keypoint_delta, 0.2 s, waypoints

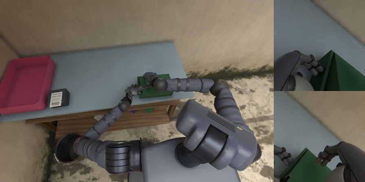R 52 823 566, -7 98 18, -27 -19 94, 52, tips 15 14 125, 23 80 126, 7 81 125, -10 41 66, -21 39 59. L -3 909 574, 79 38 48, 58 -25 -77, 52, tips 15 -14 124, 24 -81 126, 7 -80 125, -10 -40 66, -21 -39 59. Base. Camera 972, -2 85 52, 100 2 0

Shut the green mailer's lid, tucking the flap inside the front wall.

R496474502507499485506505496t500500500r500500500l500500500 L498494493489506514509496487t492493499i500501500m501500500r500500500l501500499 B500500500
